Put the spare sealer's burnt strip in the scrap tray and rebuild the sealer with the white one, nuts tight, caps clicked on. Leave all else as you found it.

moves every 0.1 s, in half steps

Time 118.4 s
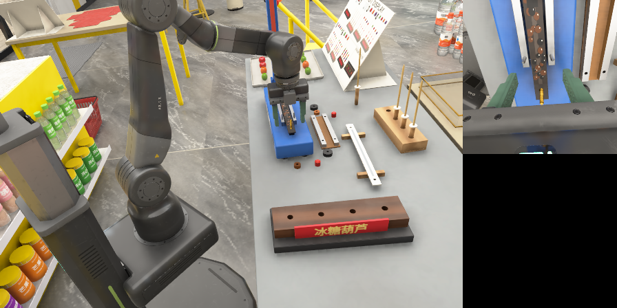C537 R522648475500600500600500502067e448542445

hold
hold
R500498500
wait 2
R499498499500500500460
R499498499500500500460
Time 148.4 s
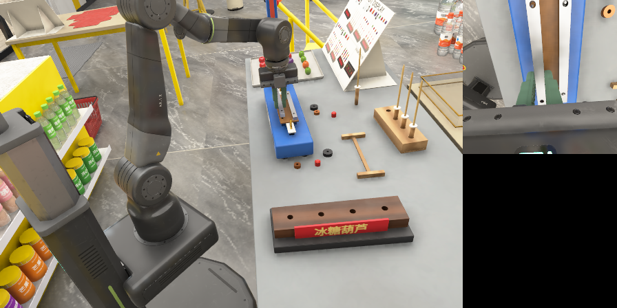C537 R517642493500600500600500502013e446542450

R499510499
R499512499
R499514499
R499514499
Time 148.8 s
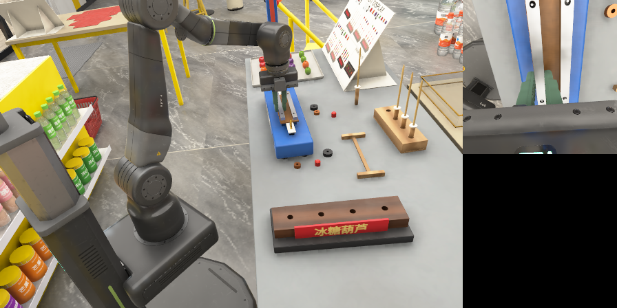C537 R517646493500600500600500502013e447543451

R499508499
hold
hold
R499500499501500499520
hold
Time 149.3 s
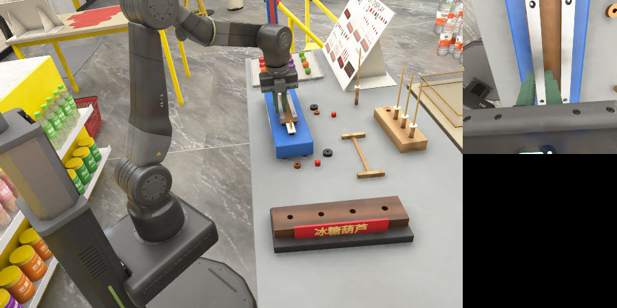C537 R517646493500600500600500502013e448543451

hold
hold
hold
hold
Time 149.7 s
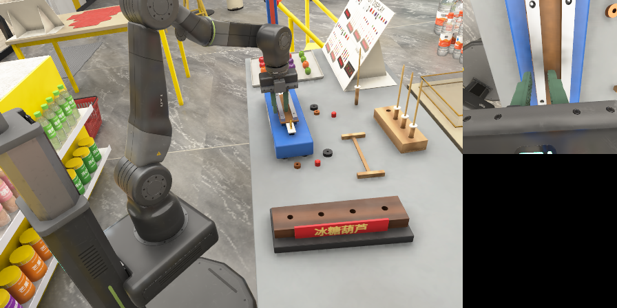C537 R517646493500600500600500503033e448543451

hold
hold
R499490499
R499478499
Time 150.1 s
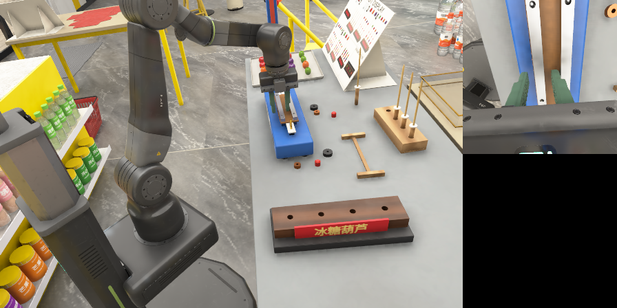C537 R517645493500600500600500503033e447543451

R501466501
R506460505
R525466517
R551484530
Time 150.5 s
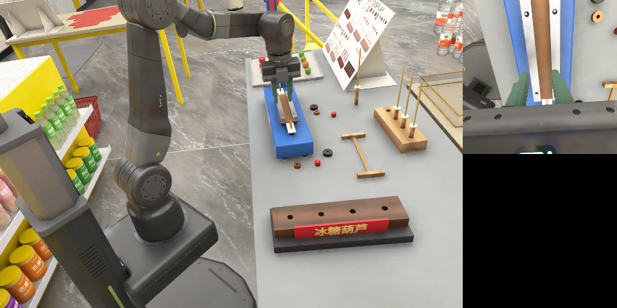C537 R520638495500600500600500503033e447542451

R571504544
R580518552
R580530552
R577542546
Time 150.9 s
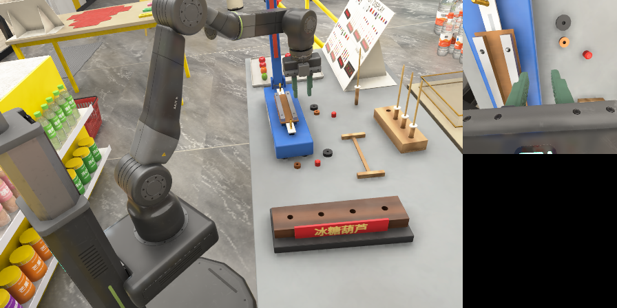C537 R539643506500600500600500503033e461551462

R567552540
R554562533
R535560524
R515546511
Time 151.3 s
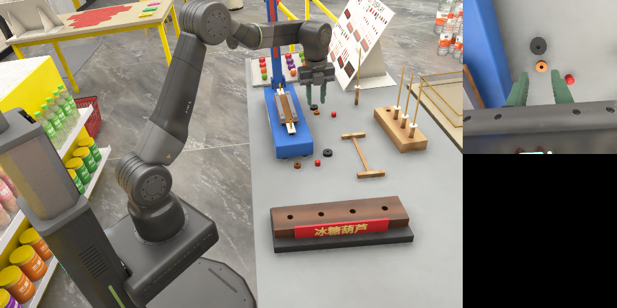C537 R549656513500600500600500502033e473562471

R503526503
R499508499
hold
hold
hold
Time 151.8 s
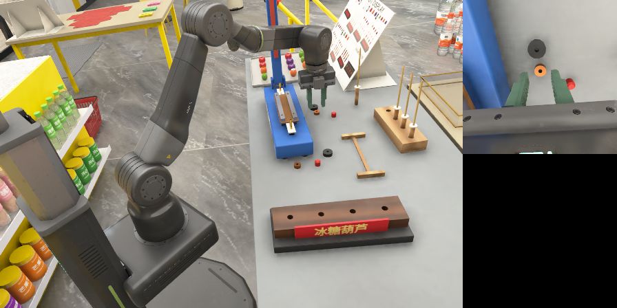C537 R549658513500600500600500502033e474563471

R500512500
R500526500
R499532499
R499528499
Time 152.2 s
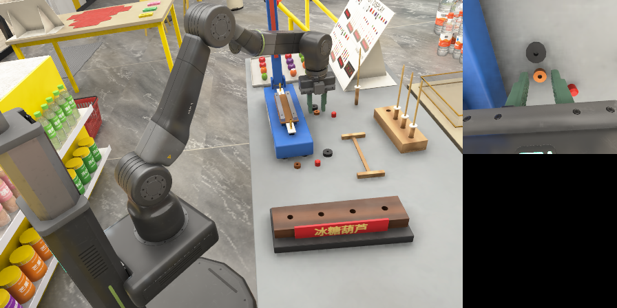C537 R550663513500600500600500503033e476565472

R499516499
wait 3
R499498499500500500467
hold
hold
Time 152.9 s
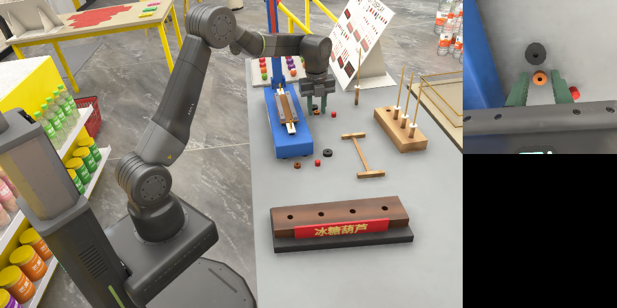C537 R550665513500600500600500502033e476566473

hold
hold
hold
R499496499
R499484499
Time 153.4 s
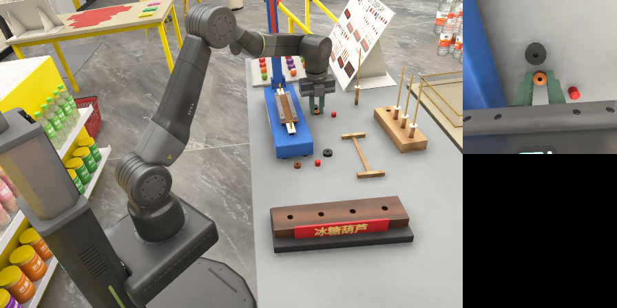C537 R550665513500600500600500503019e476566473

R496468502
R486452506
R472440515
R456430525
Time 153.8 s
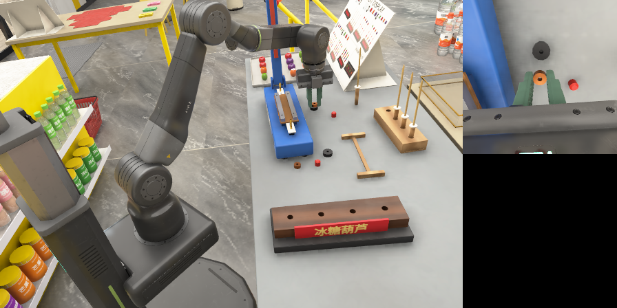C537 R547656514500600500600500503019e472562471

R442422534
R432422538
R431426540
R429432538
